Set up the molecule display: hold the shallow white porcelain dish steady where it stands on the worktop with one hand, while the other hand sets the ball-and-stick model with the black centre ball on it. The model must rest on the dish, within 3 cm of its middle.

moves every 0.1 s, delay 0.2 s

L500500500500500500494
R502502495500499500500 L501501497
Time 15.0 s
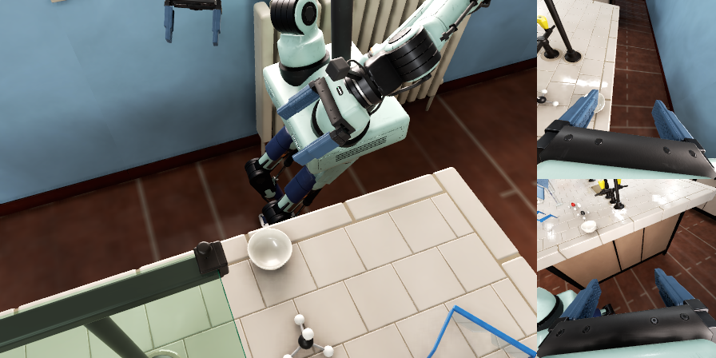C555 R457653452495559420400493501094e511604552 L509640371423562483477498597094e595610443

R506504487 L503503491500501500490
R512508474500497499500 L506507482
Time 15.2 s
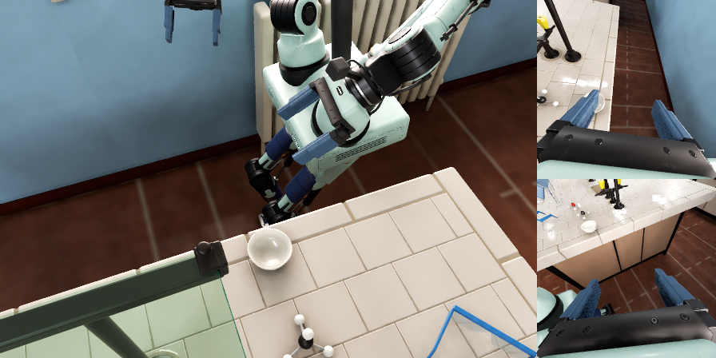C555 R457653452495559420400493501094e511604552 L509640371423562483477498597088e595610443

R517511462500495499500 L508511474499502499494
R522515451500493499500 L510514466499502499500
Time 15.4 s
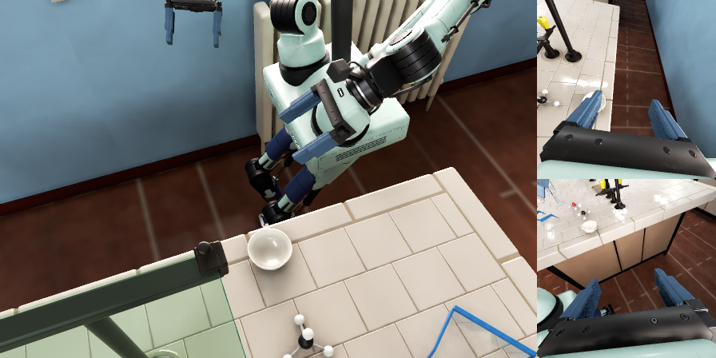C555 R459654449496559420400493500094e510603550 L510641369423562483477498597082e596610441

R525517444499492499500 L512516460499503499494
R527519439499492499500 L513518456499503499500
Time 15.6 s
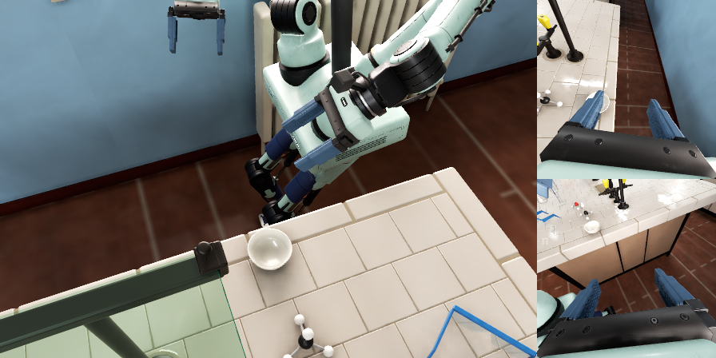C555 R462656442500559420400494496094e506602547 L512643364423562484478499598076e595609437

R528520437499492499500 L514519454499503498494e498501460
R528520436500492499500 L514519454498503498500
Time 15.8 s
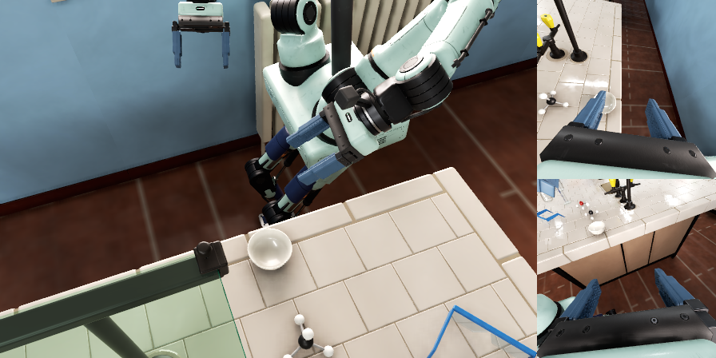C555 R466659432504559419400495492094e500601540 L513646357423563485480499598070e595609431

R528520436500492499500 L513519454498503498494
R527519435499492498500 L513520453
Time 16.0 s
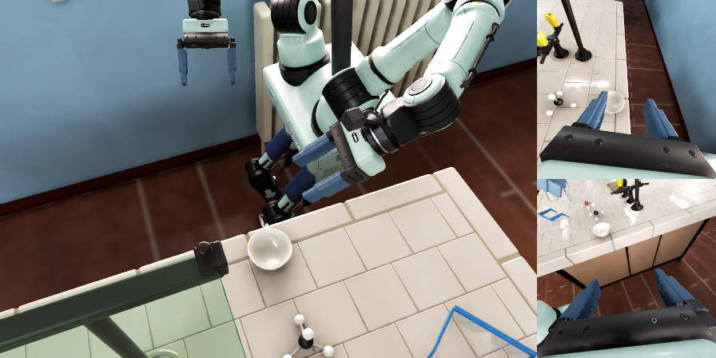C555 R470663422508559420401495487094e495600532 L516649350424563486482500598064e594609425

R527519435499491498500 L513521452499502499500
R526519435499491498500 L513522451499503499500
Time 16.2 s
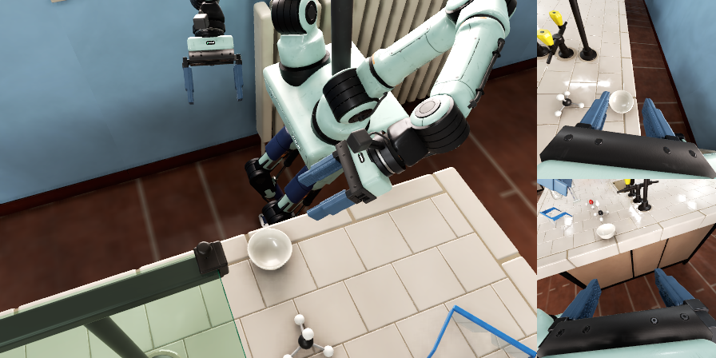C555 R475666411512559420402496483094e490600523 L518652342424564487484501599058e593610418

R526519435499491499500 L513522452499503498500e492511455
R527518434499491499500 L513522451498503498500
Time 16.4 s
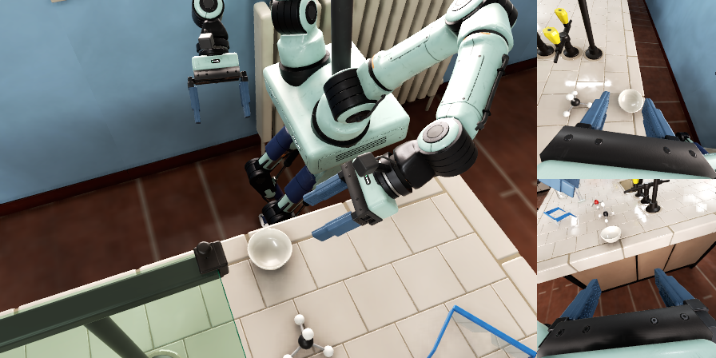C555 R478669401517559421403497478094e486602513 L520656334424564488485501599058e592611411

R526518434499492499500 L512522451498503498500
R525518434499492498500 L512523450498503499500
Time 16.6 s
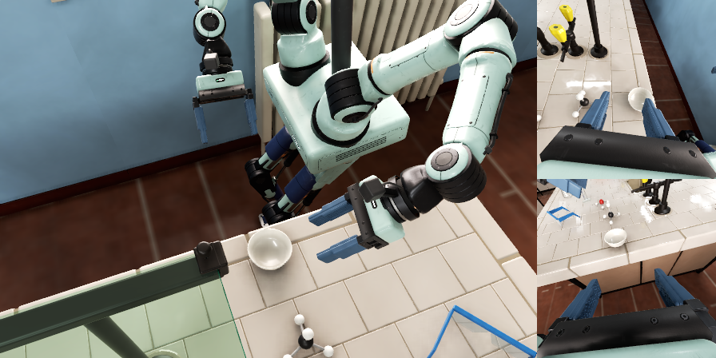C555 R483672390521558421404498473094e483604502 L522659327424565489487502599058e590613403

R525519434499492498500 L512523450499503499500
R523518438499492498500 L511522452499502499500
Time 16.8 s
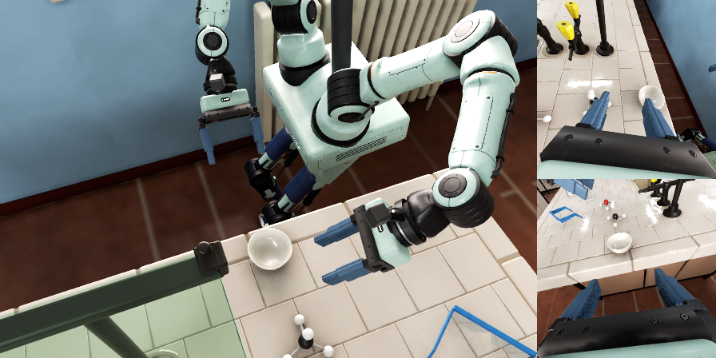C555 R487675380525558422405499468094e481608492 L523663319425565490489503599058e589616396

R520516444499492499500 L510521456499502498500
R516512455499494499500 L508517464
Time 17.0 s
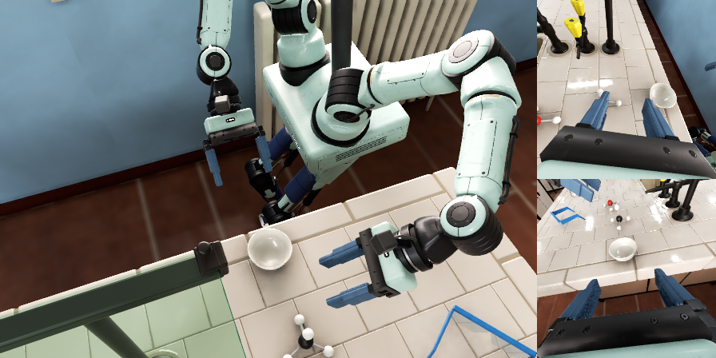C555 R490678372528558423406499465094e481610486 L525665313425565491491503600058e588618392

R511509466499495500500 L506513473499502499500
R507505479 L504509483
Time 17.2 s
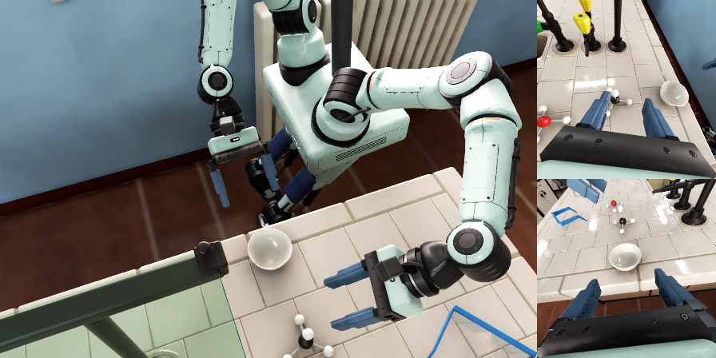C555 R494681361533557425408500460094e482617473 L527670304425566492492504600058e586626382

R503503489
hold
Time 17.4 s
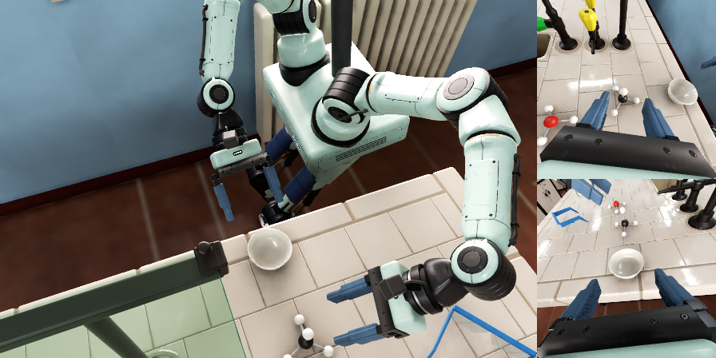C555 R495682356534557425409500458094e483619469 L527671300425566492493504600058e586629379

hold
hold
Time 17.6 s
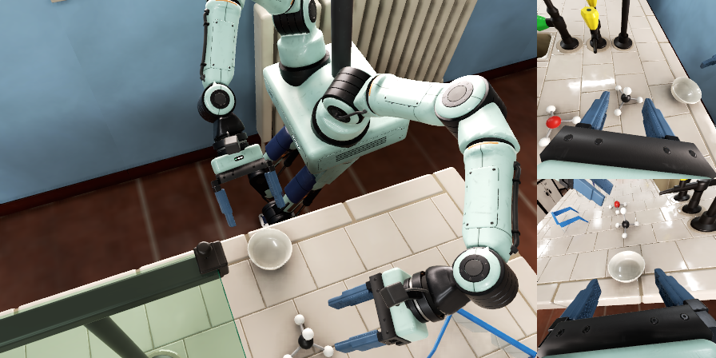C555 R495682355535557425409500458094e483620468 L528672300425566492494504600058e585630378

R501504498 L497503500499500500496
R503509494 L493507500
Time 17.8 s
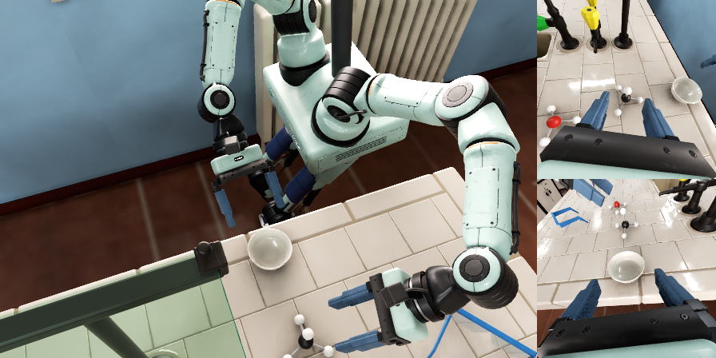C555 R495682355535557425409500458094e483620468 L528672300425566492494504600058e586630378

R506518488 L487514500500500500496
R509525483 L481520500
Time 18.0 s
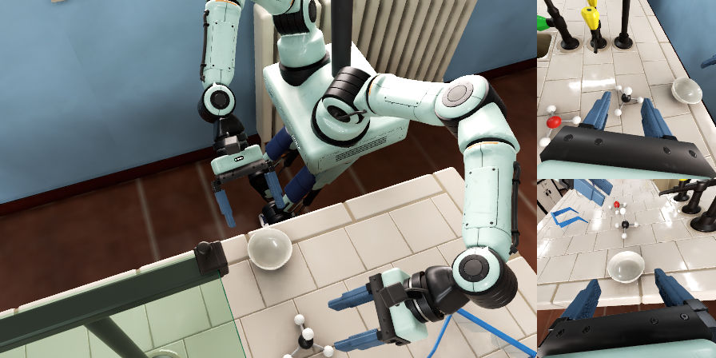C555 R496683355535557425409500458094e483620467 L527673300425566492494505600054e586630378

R510526480 L479522499500499500496
R511523480 L479521499
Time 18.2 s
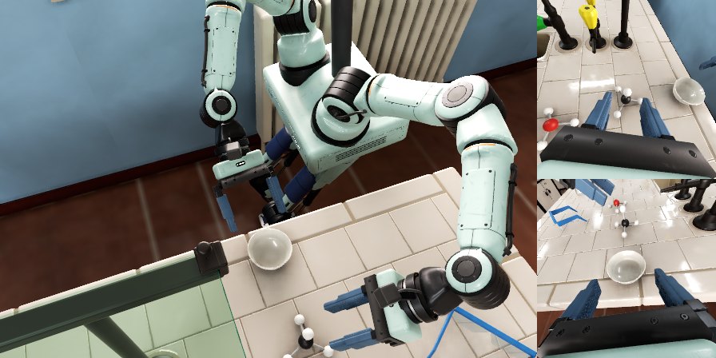C555 R497687353534557425409500458094e483623465 L524675300425566492494505600050e585630377

R510516481 L482518499500500500496
R510511482 L483516499500500500500
